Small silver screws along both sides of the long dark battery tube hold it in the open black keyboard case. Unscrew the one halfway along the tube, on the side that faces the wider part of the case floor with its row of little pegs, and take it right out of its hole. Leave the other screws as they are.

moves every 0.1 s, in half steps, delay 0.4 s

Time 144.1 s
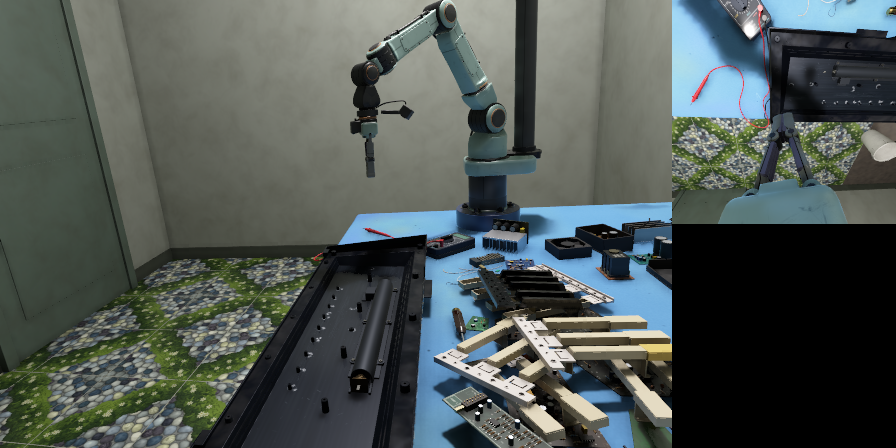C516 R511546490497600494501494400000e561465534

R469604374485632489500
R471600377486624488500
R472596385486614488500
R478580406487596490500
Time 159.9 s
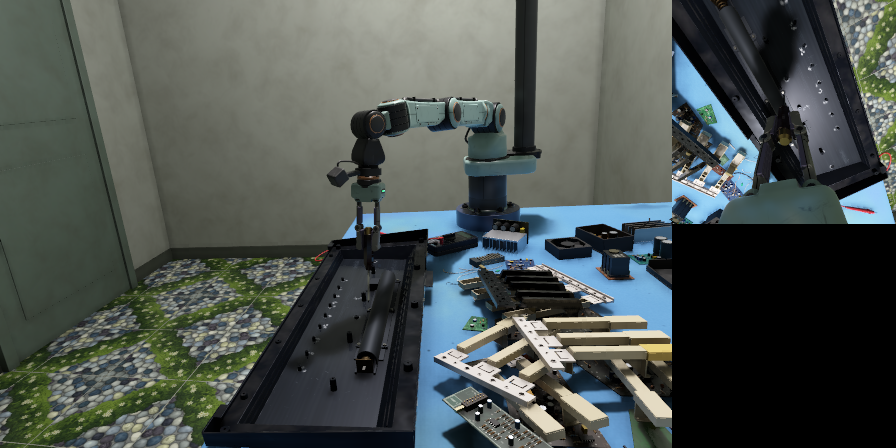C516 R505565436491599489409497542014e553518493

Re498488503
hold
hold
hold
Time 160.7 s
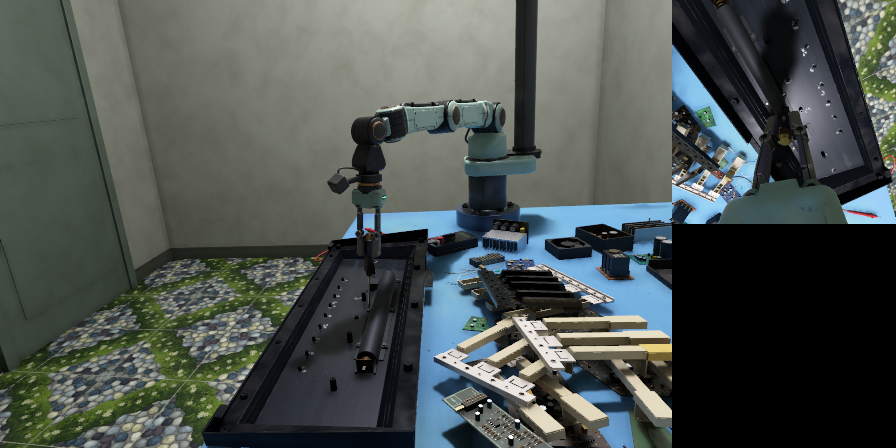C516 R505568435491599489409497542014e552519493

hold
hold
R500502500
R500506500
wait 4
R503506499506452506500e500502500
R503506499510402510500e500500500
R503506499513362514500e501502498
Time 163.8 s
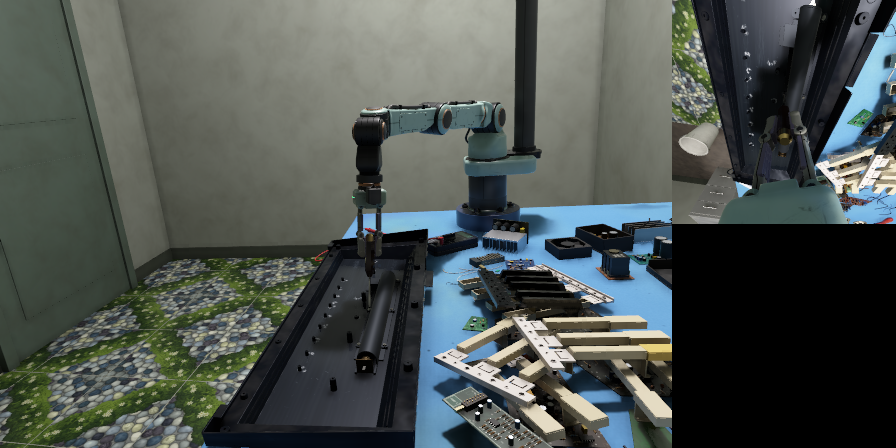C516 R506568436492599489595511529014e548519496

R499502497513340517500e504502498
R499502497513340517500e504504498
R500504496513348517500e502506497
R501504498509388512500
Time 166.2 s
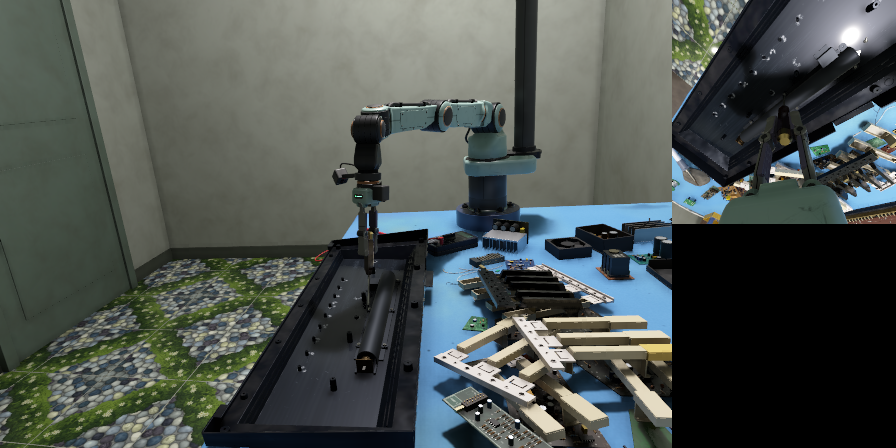C516 R505567436491599489571514569014e549518496

R503500499487658483500
R503500499485658482500
R501498498485658482500
R501498498487658483500
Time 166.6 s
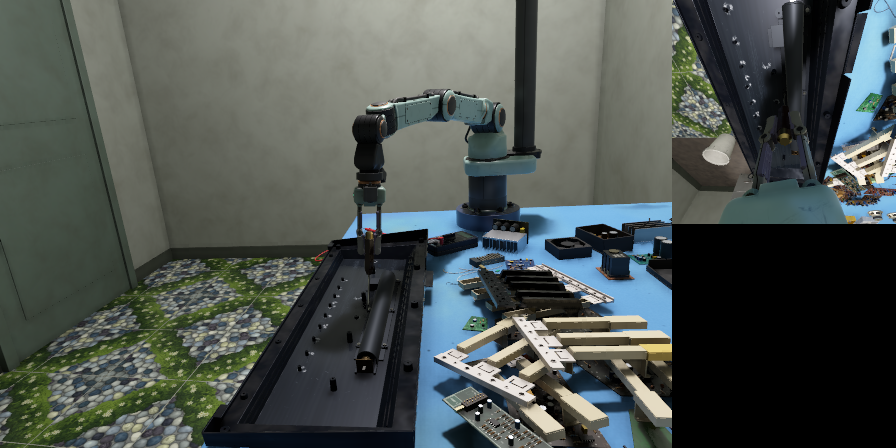C516 R506567436491599489599507487014e551513496

R501500498487658483500
R501500498487660483500e506538490
R501500498485660482500e500524496
R499500497485658482500e497510501
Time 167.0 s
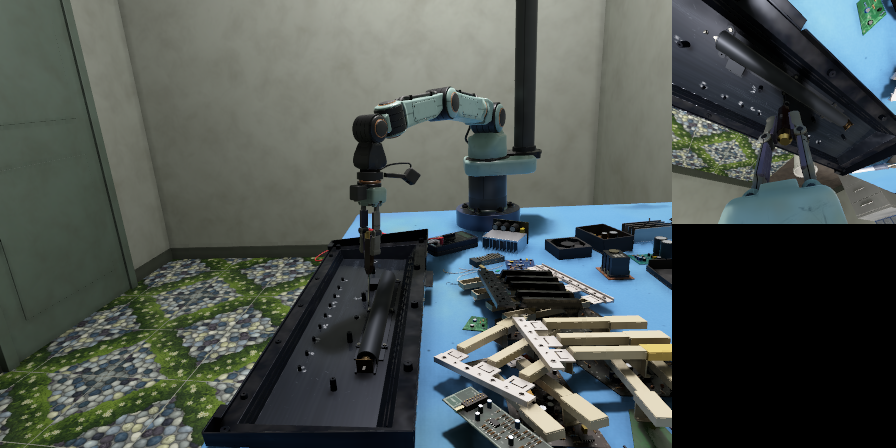C516 R506567436491599489553495415014e552512495

R498500496485658482500e496502502
R497500498487658483500e495500504
R497500498487660483500e496502502
R497500501487660483500e496500502
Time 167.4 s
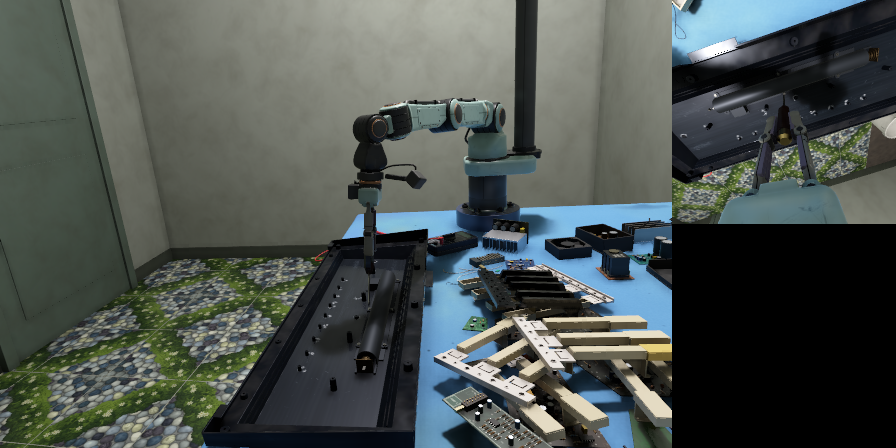C516 R506567436491599489466487407014e553518493

R497500501485660482500e496502502
R497500501488642484500e497510501
R498502499492596491500
R500504500496550495500
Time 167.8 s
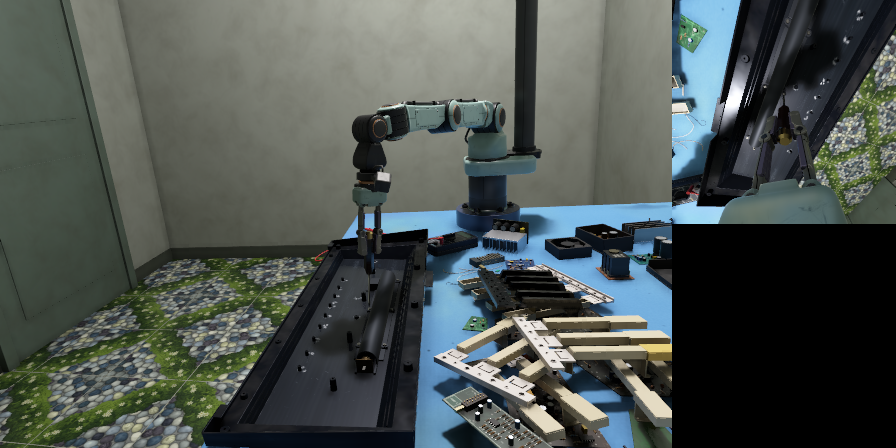C516 R506567435491599489406488468014e552519493

R500506500
R500508500502488501500
R500506500506438506500
R502504501510390510500e499494502
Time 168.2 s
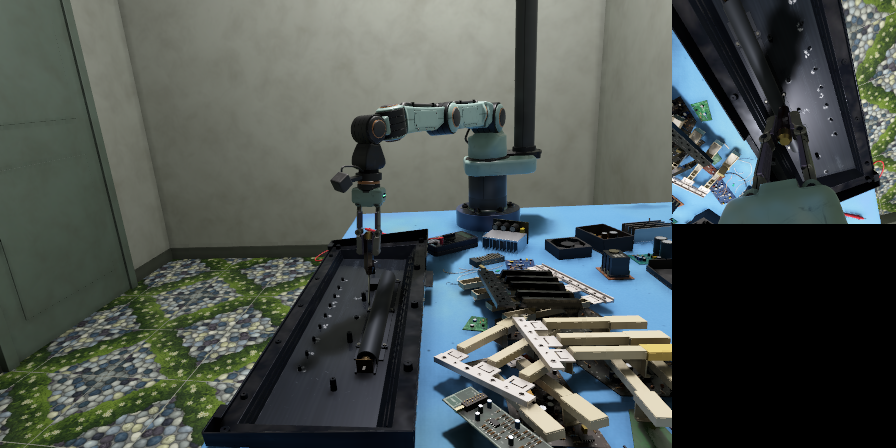C516 R505567435491599489407496538014e552520493

R502504501513360514500e502488501
R502504501513346517500e501482503
R503504502513342517500
R503504502515340518500
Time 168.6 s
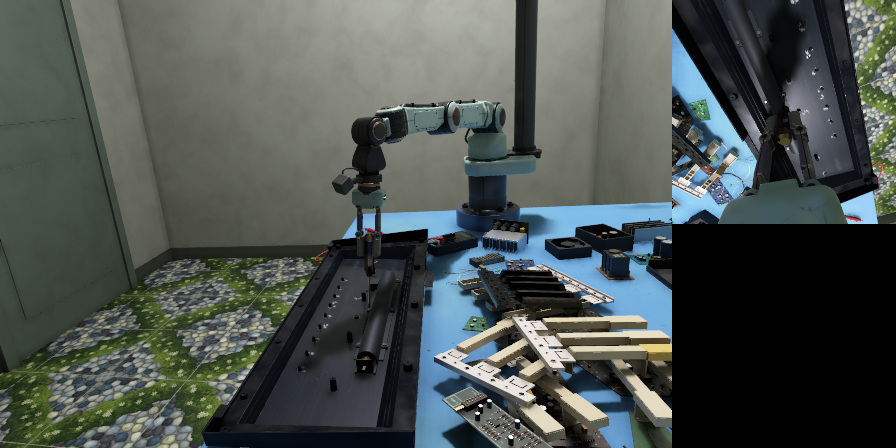C516 R505568435491599489403494525014e552520493

R502504504515340518500
R502504504515340518500
R501504503515340518500
R501504503515340518500
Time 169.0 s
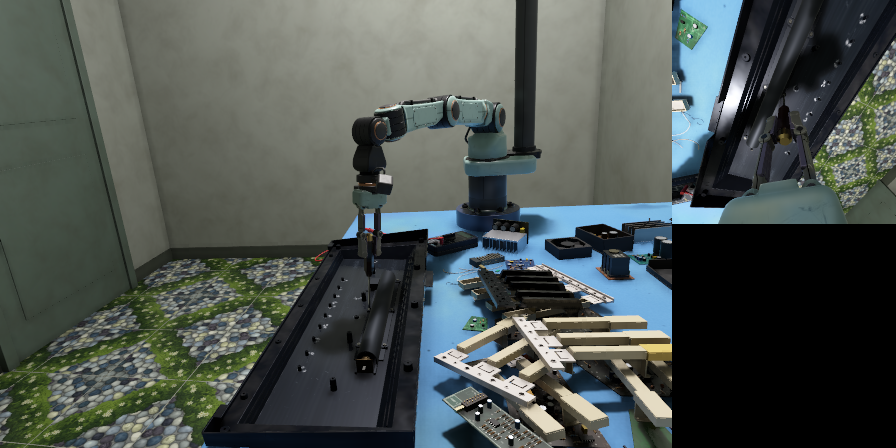C516 R506568435492599489425486436014e552515494

R500504504515338518500e484534507
R500504504515338518500e484538507
R500504504515340518500e488530505
R500504504515340518500e494518503
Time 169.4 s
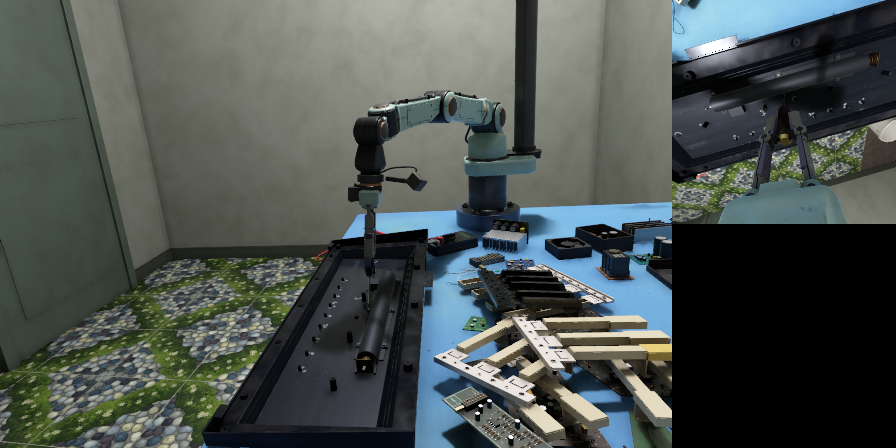C516 R506568435491599489492488401014e551514495

R498504503515340518500e497510501
R498502503515340518500e500506500
R496502502515340518500e500504500
R497502501515340518500e501502498
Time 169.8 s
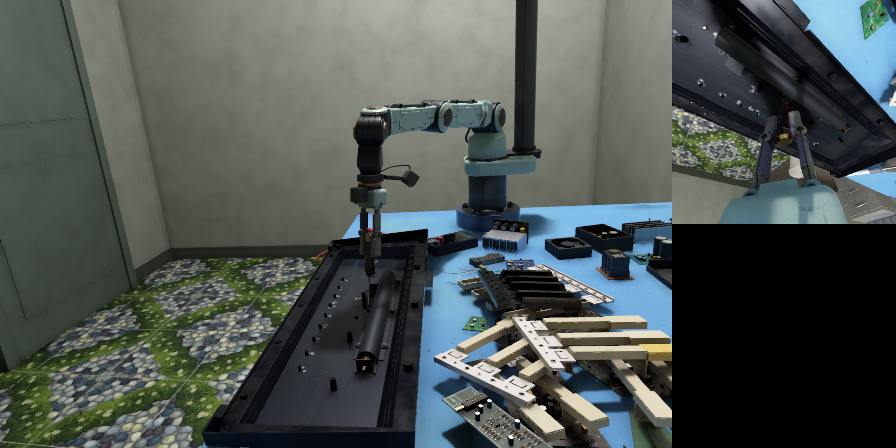C516 R506568436491599488573498432014e549518496

R497502501515340518500e501500498
R498502499515340518500e504500498
R498502499515340518500e504502498
R498502499515340518500e504502498
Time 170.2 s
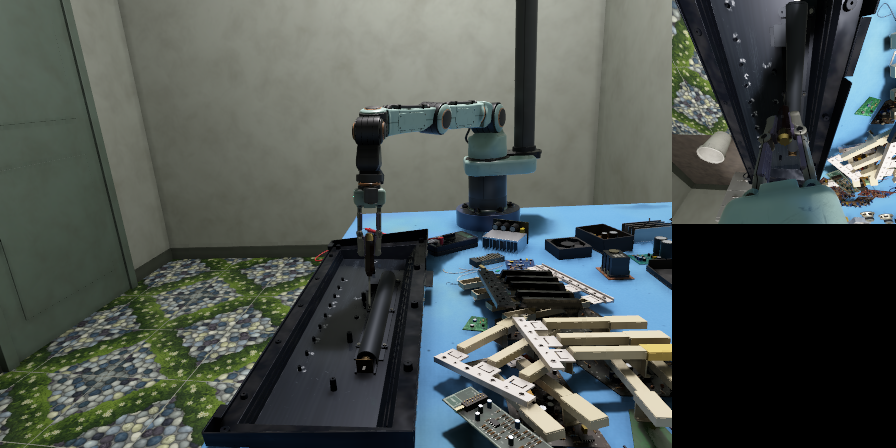C516 R505568436492599489596511525014e548519496

R499502497515340518500e502504497
R501504498515340518500e504500498
R501504498515340518500e502504497
R501504498513358514500e501510498
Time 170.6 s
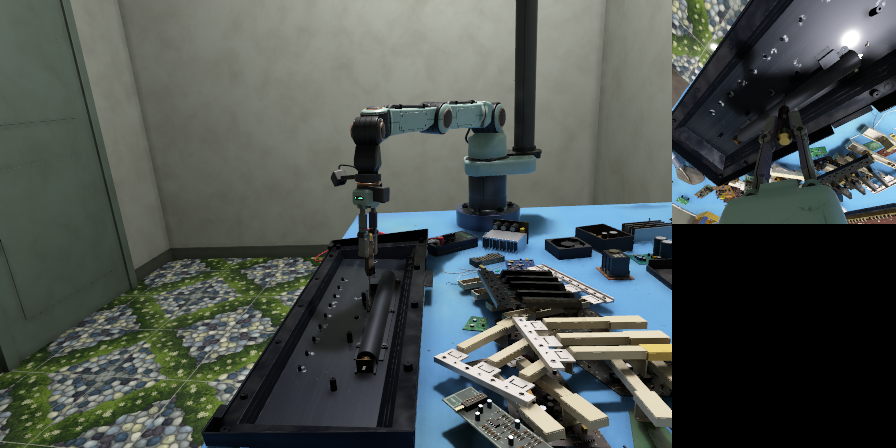C516 R505568436492599489550514585014e548519496

R501504498508404509500e498512499
R500504500504450505500e500510500
R502504501
hold
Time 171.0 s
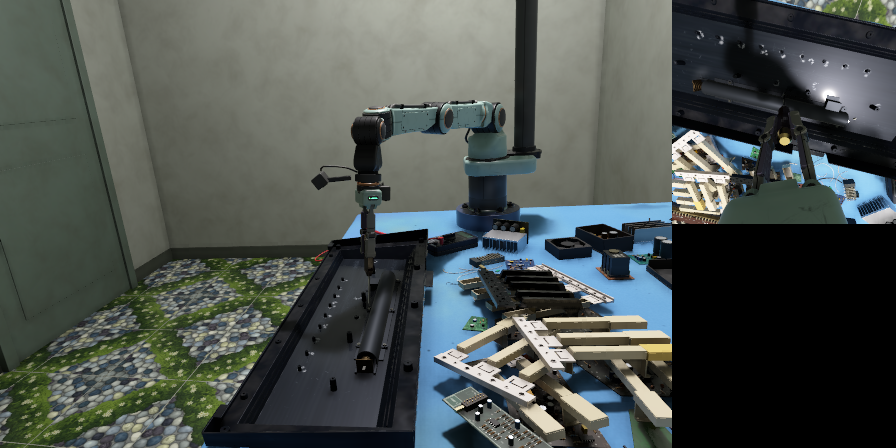C516 R505568436491599489464507593014e549519496

hold
hold
hold
R500498500
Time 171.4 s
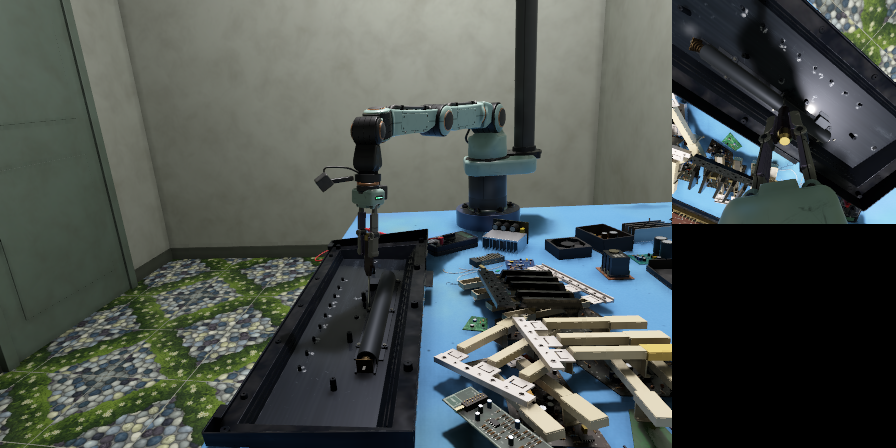C516 R505568436491599489437503577014e549521496

R500494500501508498500
R500492500499542495500e507484495
R500494500494580490500e504490498
R499496502491612488500e500494500
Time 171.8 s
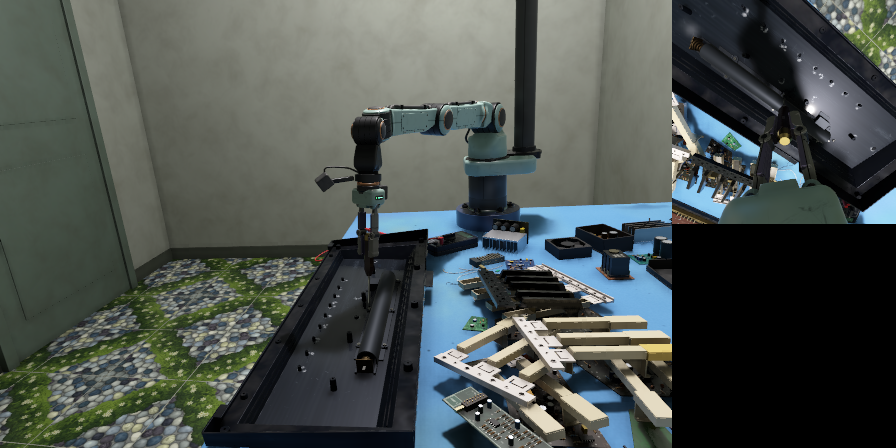C516 R505568436491599489437503577014e549520496

R499498502489628487500e499486502
R501500503489638487500e497486505
R501500503488646484500e495490504
R501500503487652483500e495498504
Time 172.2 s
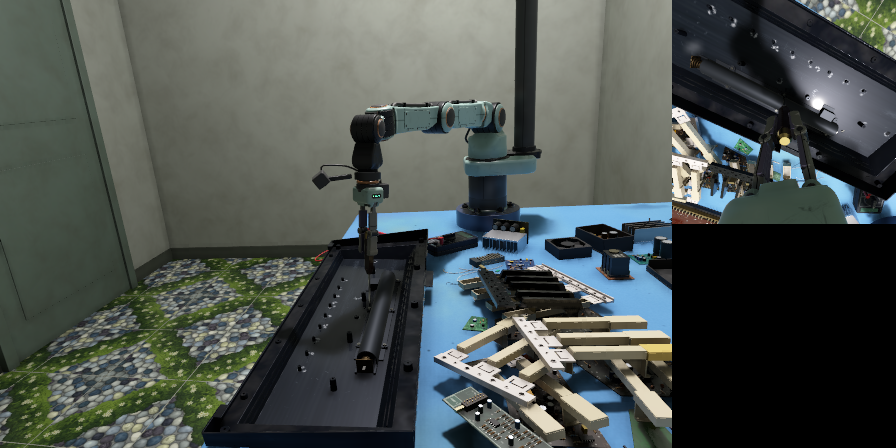C516 R505567436492599489459507591014e550519495

R501500503487656483500e498488503
R502500501487660483500e504474500
R503500502487660483500e510466499
R504500500487660483500
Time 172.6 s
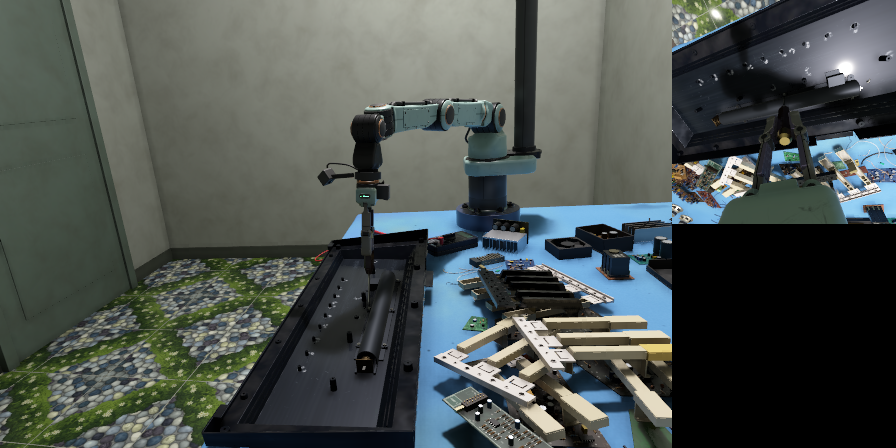C516 R505567436492599489534513593014e549518496

R503500499487660483500
R503498499487658483500
R503500499487658483500
R503500499487658483500
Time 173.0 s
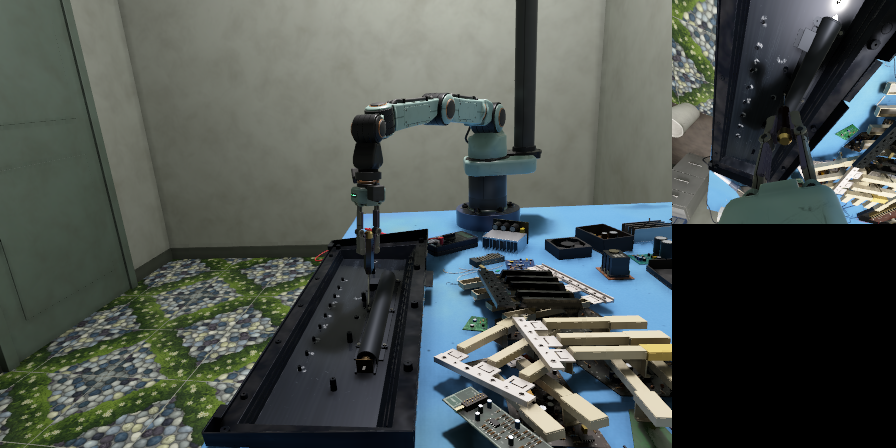C516 R505567436491599489594512531014e550515496

R503500499487658483500
R501500498485658482500
R501500498485658482500e504526493
R501500498487660483500e501512498
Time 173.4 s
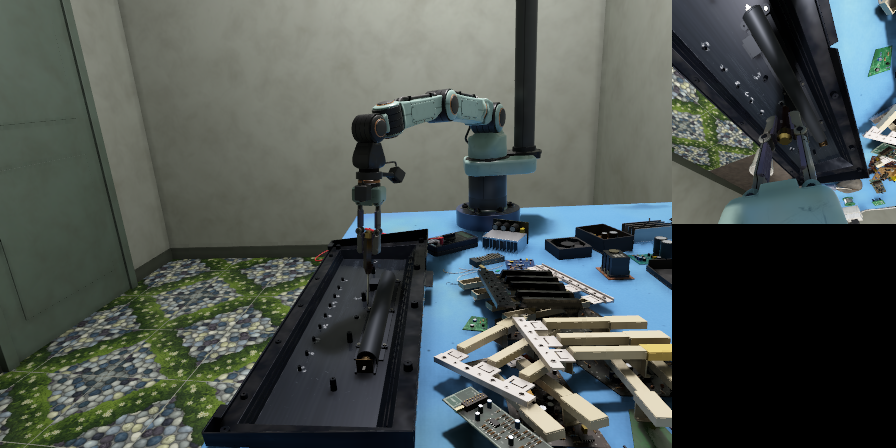C516 R506567436491599489584502446014e552513495

R499498497487660483500e497502501
R499500497487660483500e496498502
R498500496485660482500e496500502
R497500498485660482500e495500504
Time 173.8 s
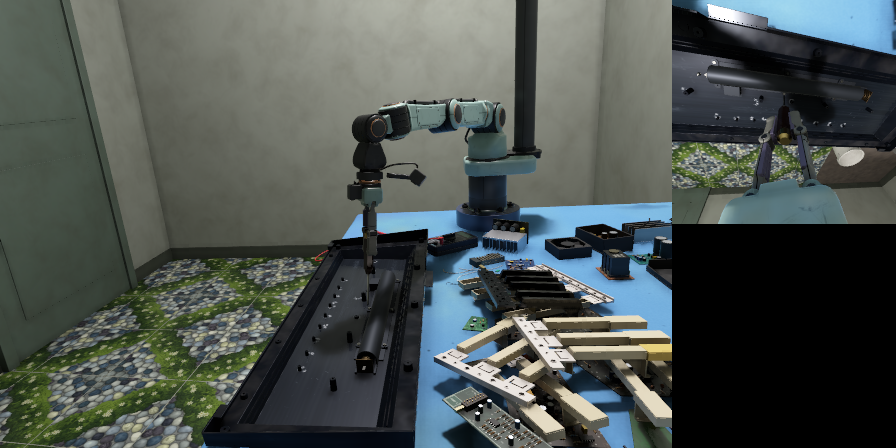C516 R506567436492599489511490401014e553519493

R497498498485660482500e495500504
R497500501487660483500e496502502
R497500501487660483500e496506502
R497500501488640484500e497510501
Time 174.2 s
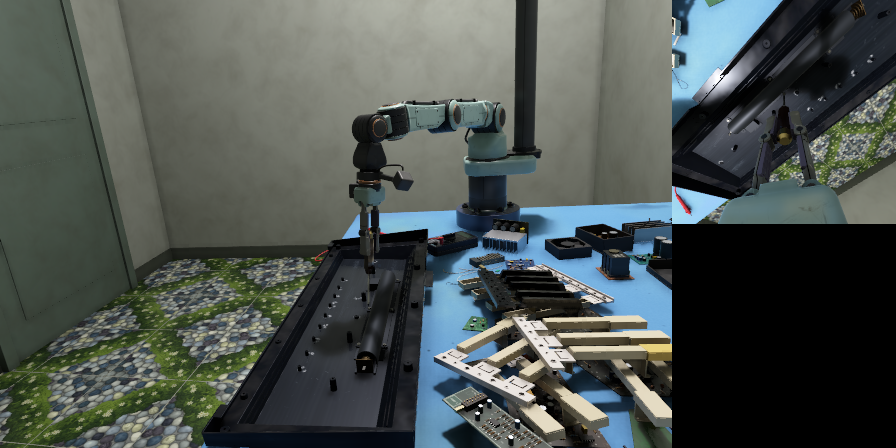C516 R506567435492599489429486431014e552519493

R497502501492596491500e497510501
R498504499496550495500e497508501
R500508500
R501508498502488501500
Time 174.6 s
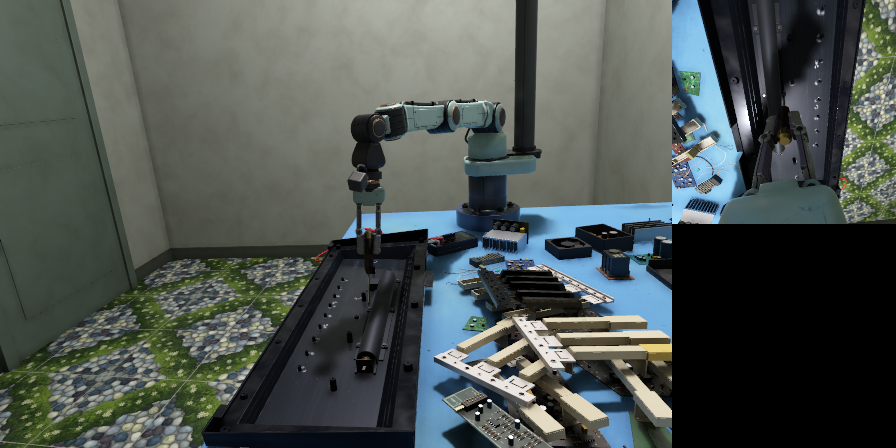C516 R505567435492599489402494521014e552520493

R501506498506438506500
R503506499509390512500e498486503
R502506501513360514500e501480503
R502506501513350517500e500474504
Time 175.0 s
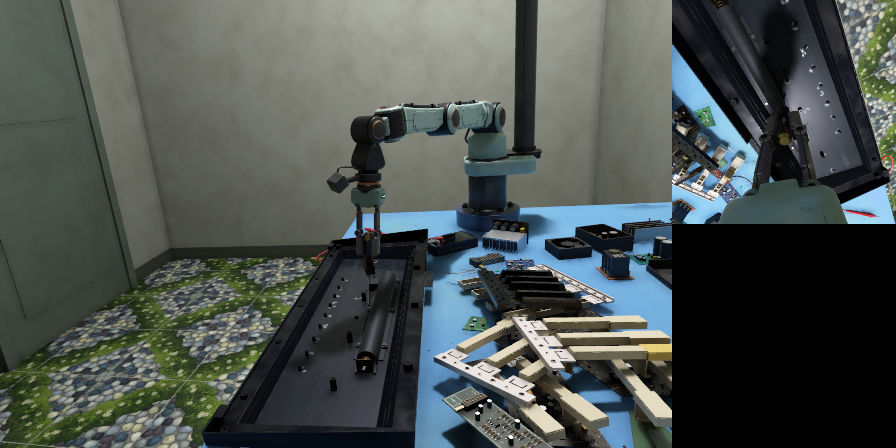C516 R505567435491599489409497542014e552520493

R502506501513344517500
R503506502513342517500
R502506504515340518500
R502506504515338518500
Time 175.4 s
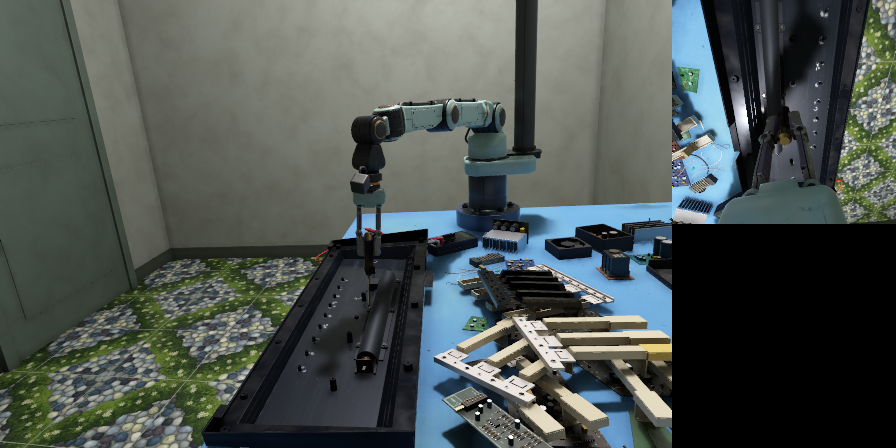C516 R505567435491599489401490487014e551518494

R502506504515338518500
R502504504515338518500
R501500503513340517500e491524504
R501500503513340517500e494516503
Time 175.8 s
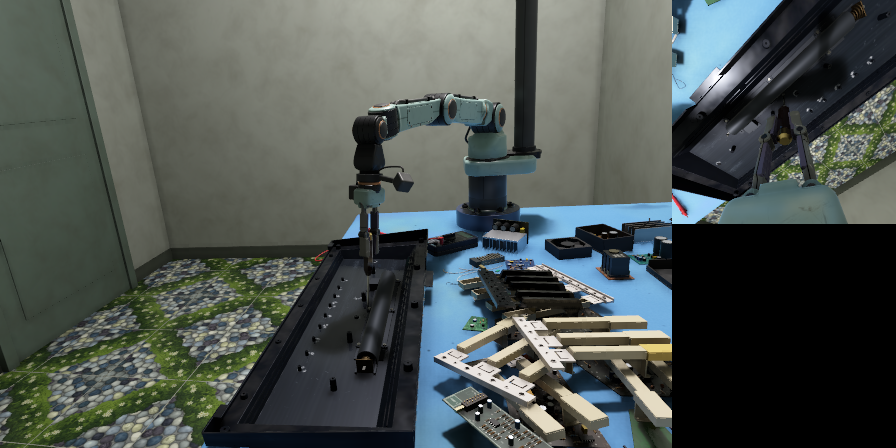C516 R506567435491599489448486416014e551515495

R498500503514342515500e496510502
R498500503513342517500e497504501
R499500502515342518500e499502502
R499500502515340518500e500500500
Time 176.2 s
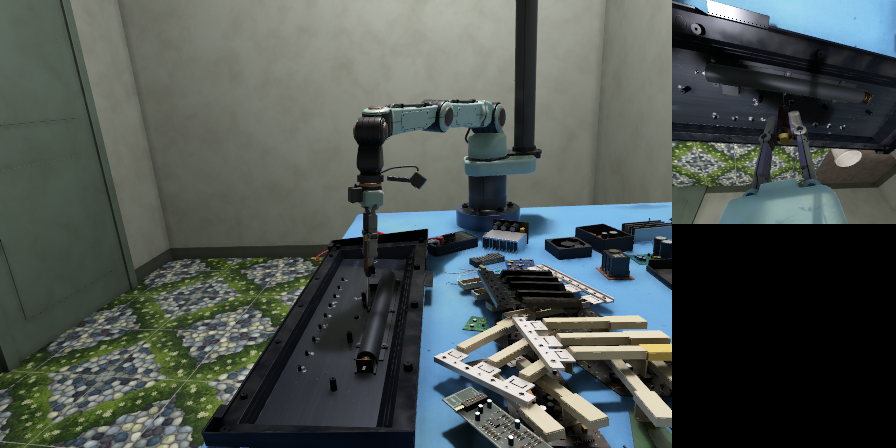C516 R506568436491599489535493407014e549518496

R499500502515340518500e500500500
R499500502513340517500e500500500
R500500500514340515500e500500500
R500500500514340515500e501500498
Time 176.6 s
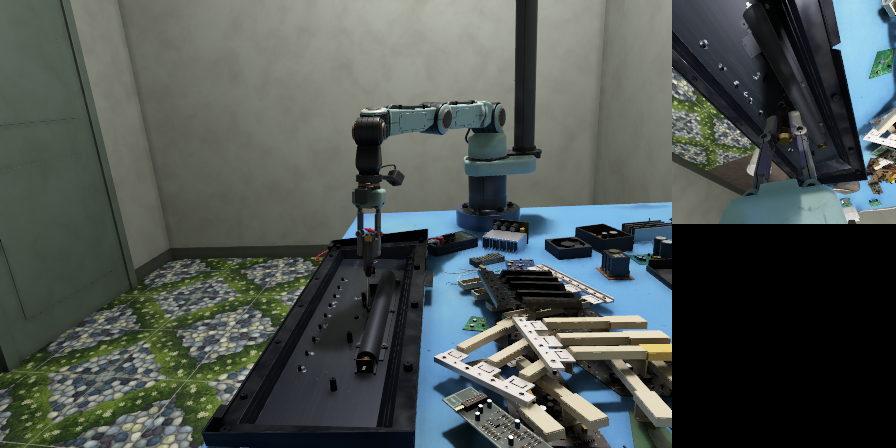C516 R505568436491599489595505468014e548519496

R500500500516340516500e504500498
R500500500516340516500e504500498
R501500498516340516500e504500498
R501500498514340515500e504500498
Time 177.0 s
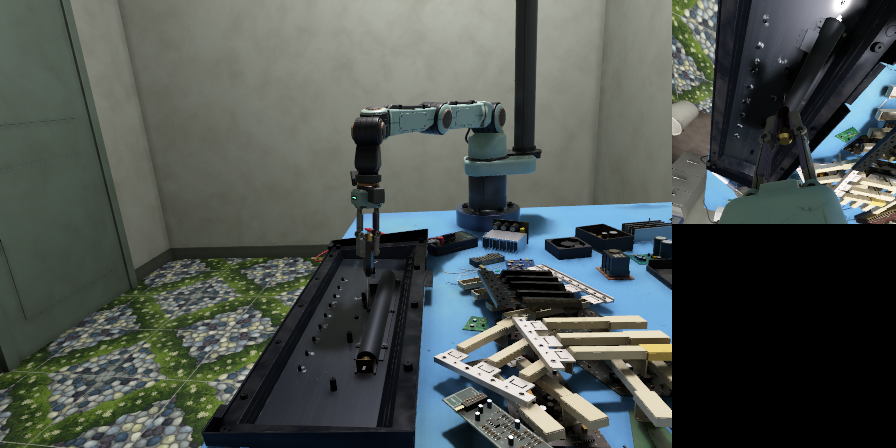C516 R505568436491599489583514553014e548519496

R503500499514340515500e501504498
R502500501514356515500e501506498
R502500501510400510500e500506500
hold
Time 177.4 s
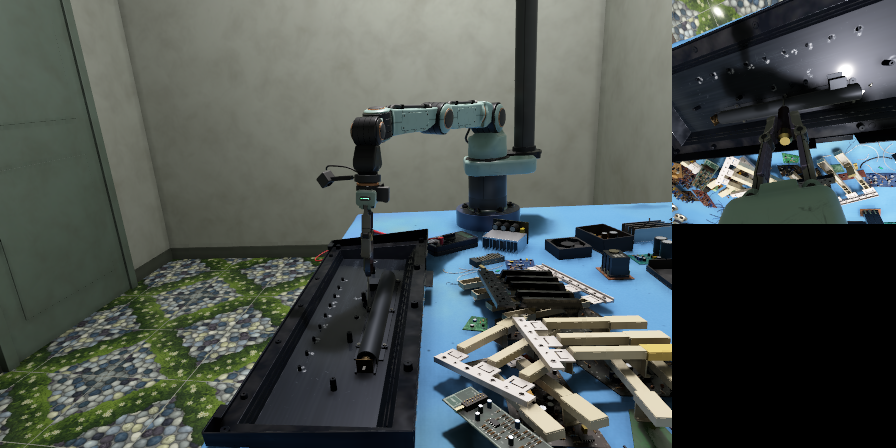C516 R505568436491599489509512599014e549519496

hold
hold
hold
R500494500
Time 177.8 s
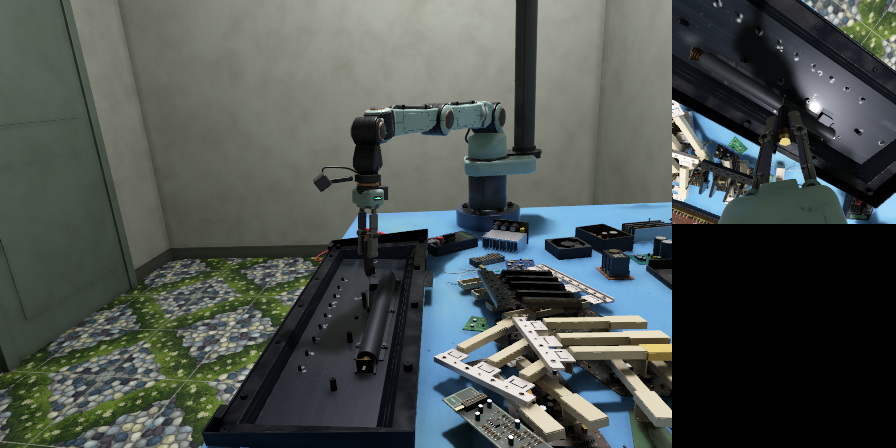C516 R505568435491599489441504580014e549520495

R500488500501508498500
R500488500497548494500
R499490502493596489500e506478497
R499496502489634487500e508466498
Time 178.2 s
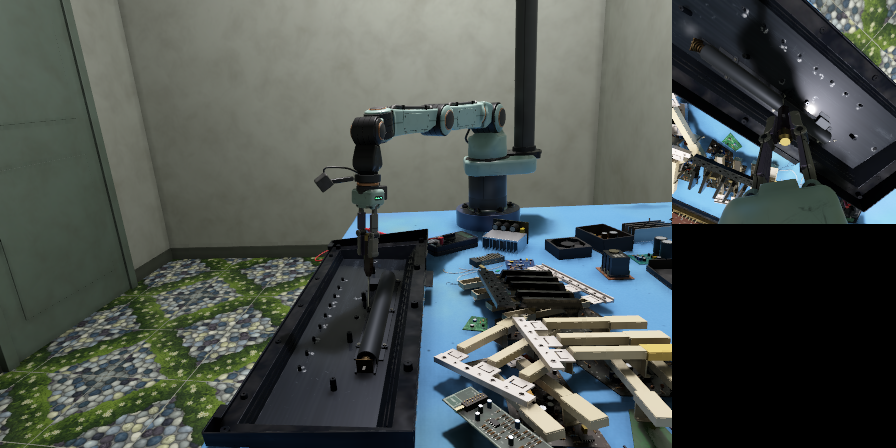C516 R505568435491599488437504578014e549520495

R500498504488650484500e509468496
R500500504487656483500e510486494
R501500503487658483500
R502500504487658483500e509510492
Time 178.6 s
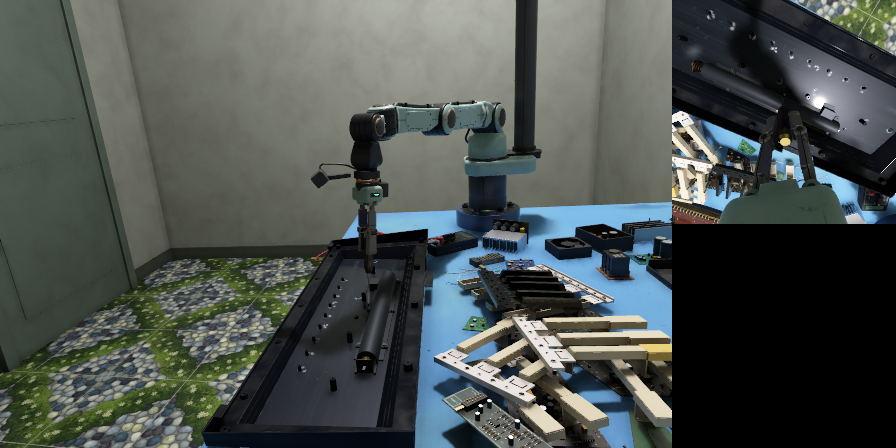C516 R505566435492599489464507593014e550520495

R502500504487658483500e506504494
R502500504487658483500e504500498
R502498504487658483500e504502498
R502500501487658483500e502504497
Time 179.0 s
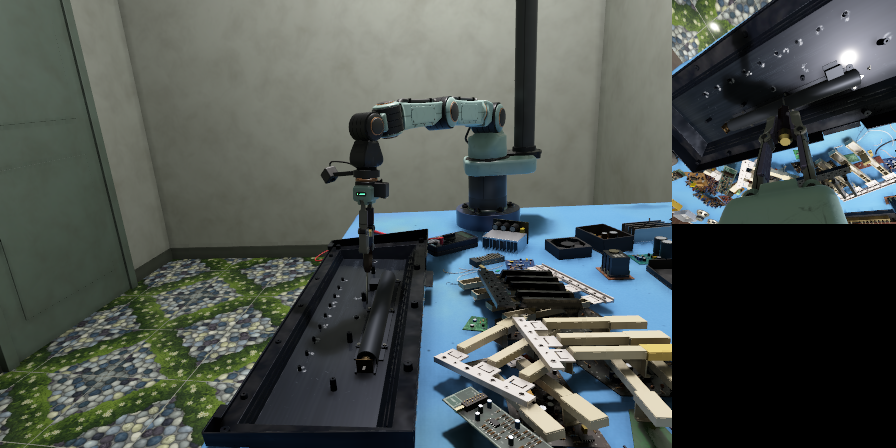C516 R505566436492599489548514586014e551517494

R502500501487658483500e501502498
R502500501487660483500e500502500
R502500501485660482500e500500500
R501498498485660482500e500500500
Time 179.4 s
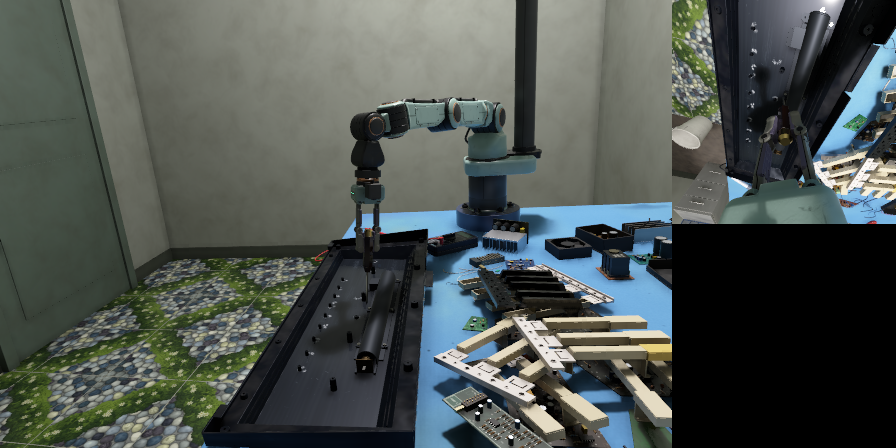C516 R505566437491599489598510516014e552518493

R501498498485658482500e500500500
R499498497487658483500e499500502
R498500499487658483500e497498501
R498500499485660482500e496500502
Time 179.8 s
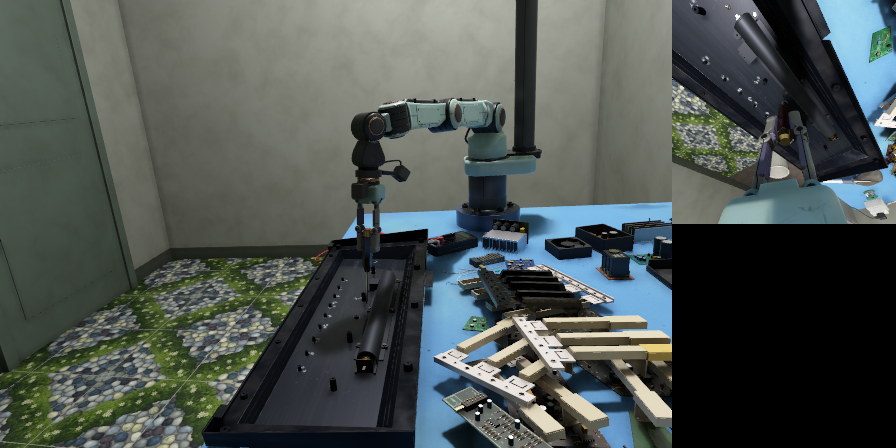C516 R505566437491599489575499433014e553518493

R498500499485660482500e496500502
R498498499485660482500e496500502
R496498500487660483500e496498502
R496498500487660483500e496500502
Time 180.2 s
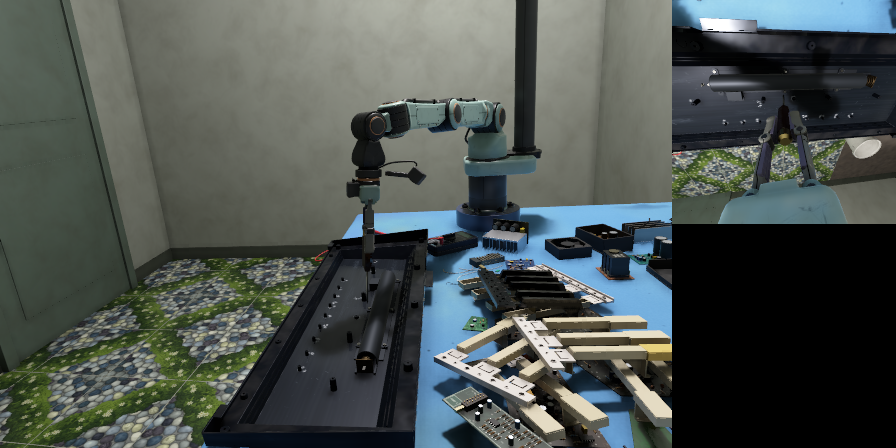C516 R505566436491599489496489401014e553518493

R496500500487660483500e496498502
R497500501485660482500e496502502
R496500502487652483500e497504501
R497498501491612488500e498506499
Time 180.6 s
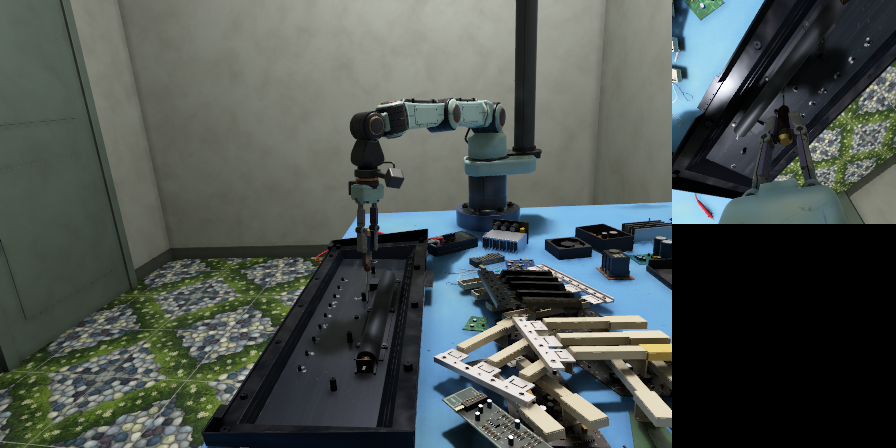C516 R505566436491599489420487442014e552518493

R499500502e500504500
hold
R500500500498508499500
hold
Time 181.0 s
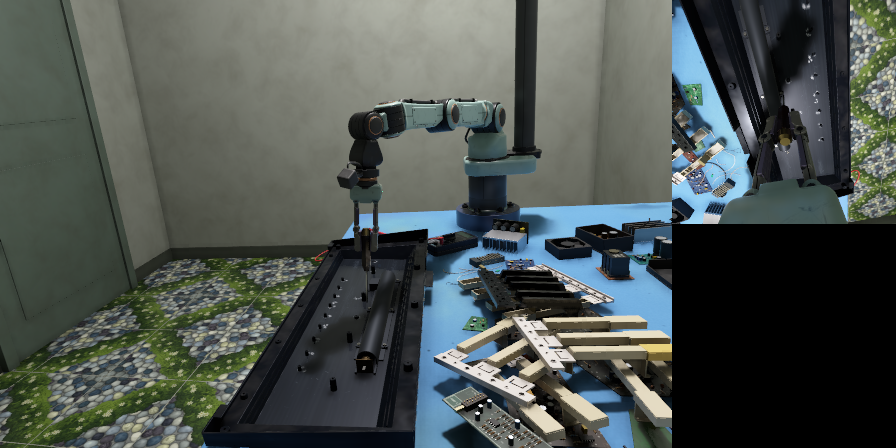C516 R504566436492599489403494525014e552518494

hold
hold
hold
hold
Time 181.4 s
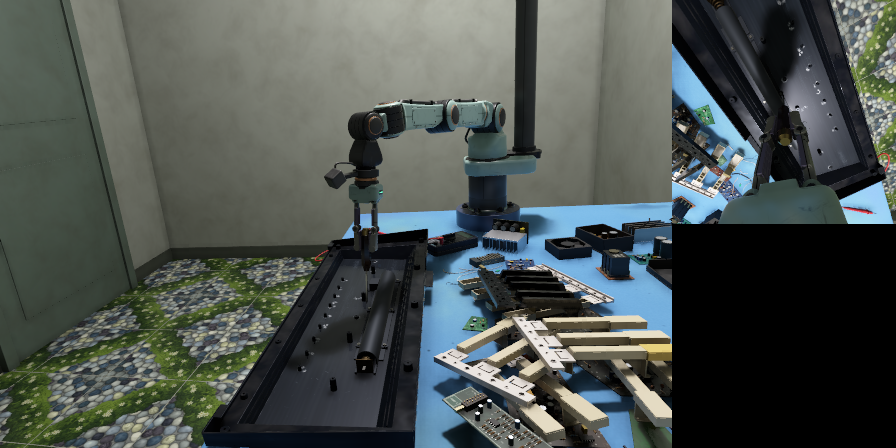C516 R504566437492599489409497542014e552519494

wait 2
R504504498
R506506494
R507508492
R505506496
hold
R500502500
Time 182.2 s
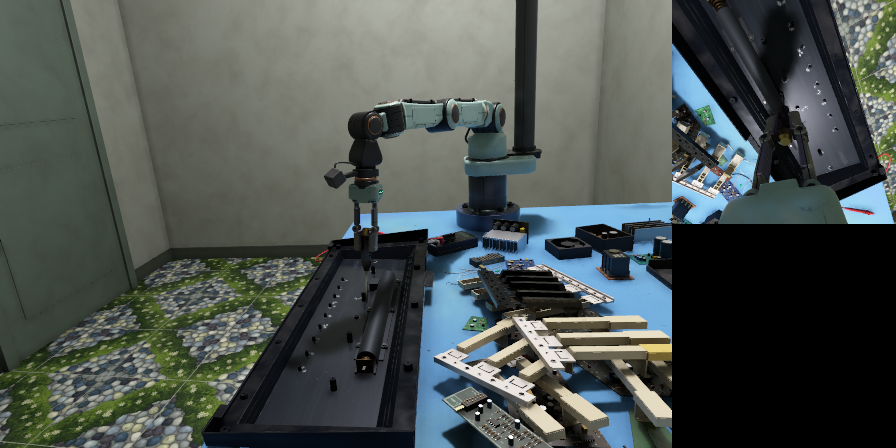C516 R504566436492599489409497542014e552518494

hold
hold
hold
hold
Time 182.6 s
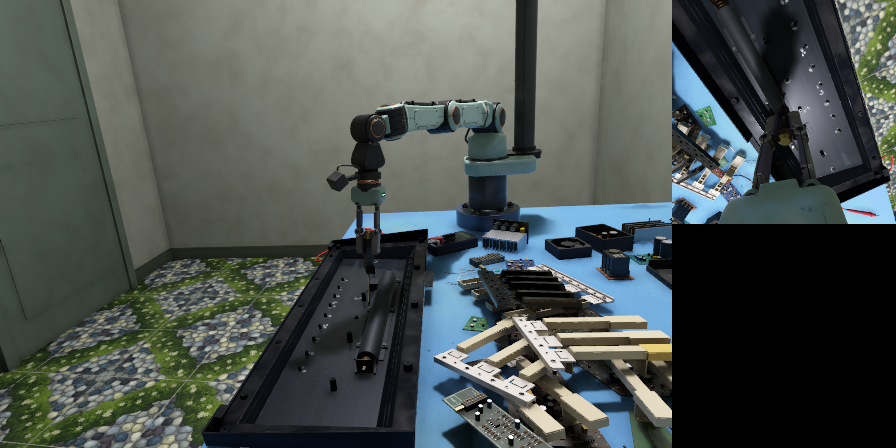C516 R505567436492599489409497542014e552519493

hold
hold
R500502500
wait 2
R500502500
R500506500
R502508501
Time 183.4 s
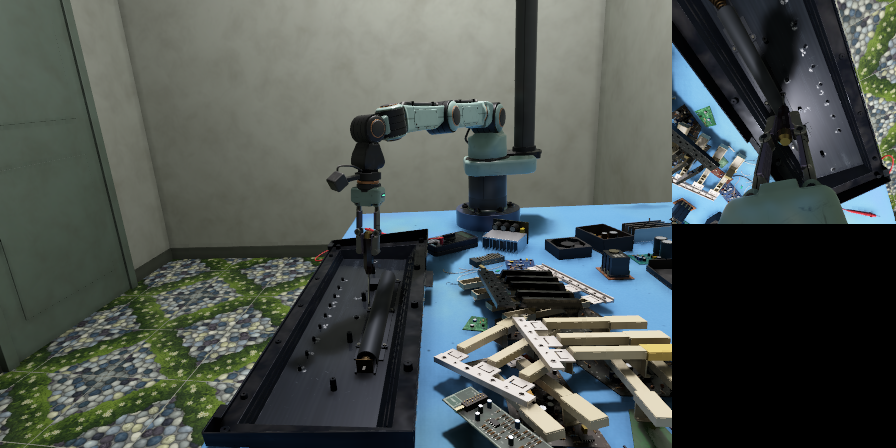C516 R505567436492599489409497542014e552519493

hold
R500504500
hold
hold
hold
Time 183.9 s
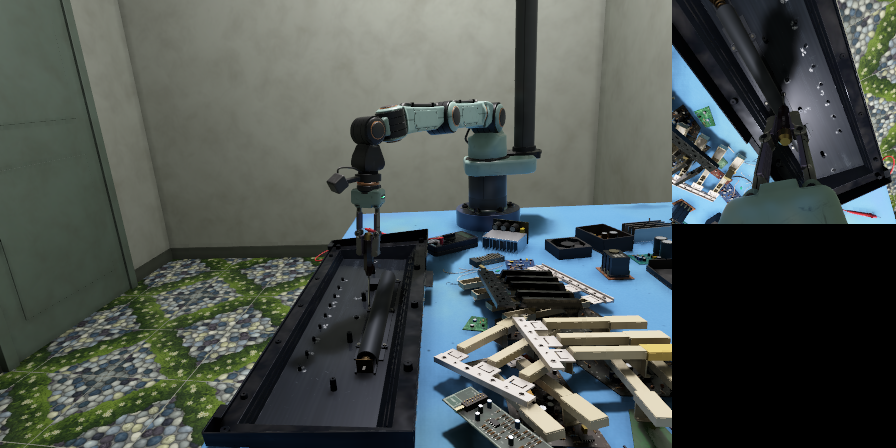C516 R505568436492599489409497542014e552519493

hold
R501504498504452505500e500500500
R504504498509402512500e499492502
R504504498513362517500e500494500
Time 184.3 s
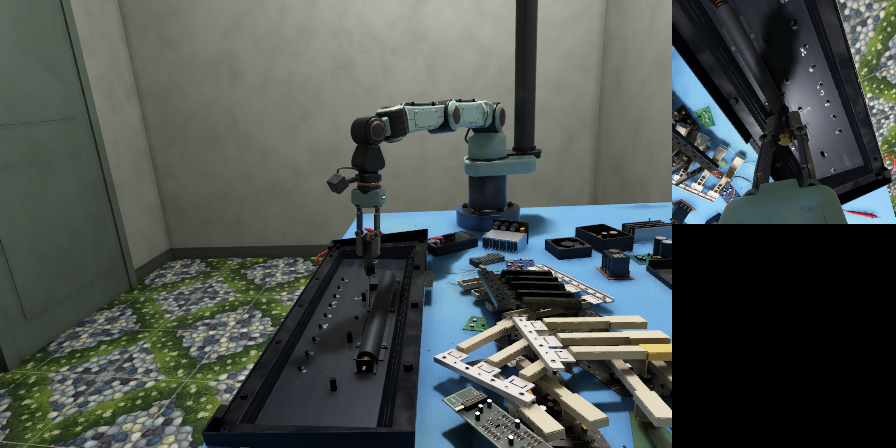C516 R505568436491599489409497542014e552519493

R504504498513346517500e501498498
R504504498513340517500e500496500
R503504499513340517500e497484505
R504504500515338518500e495474509
